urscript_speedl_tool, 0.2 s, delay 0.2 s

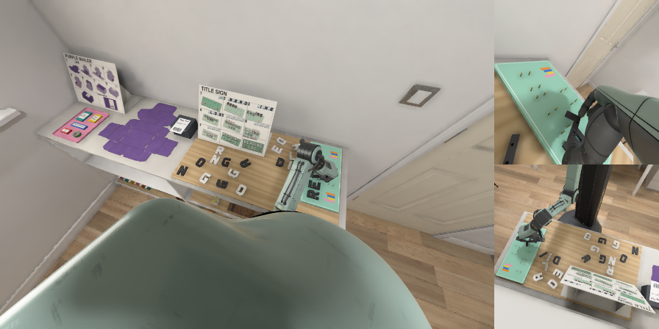R 348 723 376, -1 100 1, 100 1 1, 30, tips 22 22 131, 22 90 132, 8 54 76, -14 51 67. Base. Head 41 58. Camera 791, 0 85 52, 100 0 0

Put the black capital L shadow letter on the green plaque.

speedl(in_tool([-0.028, 0.139, 0.021, -0.01, 0.07, 0.62]), a=5)
rq_move(222)
set_thumb([0.000, 0.000, 0.000])
set_index([0.000, 0.000, 0.000])
set_middle([0.000, 0.000, 0.000])
set_ring([0.000, 0.000, 0.000])
set_base([0.000, 0.000, 0.00])
set_head([0.00, 0.00])
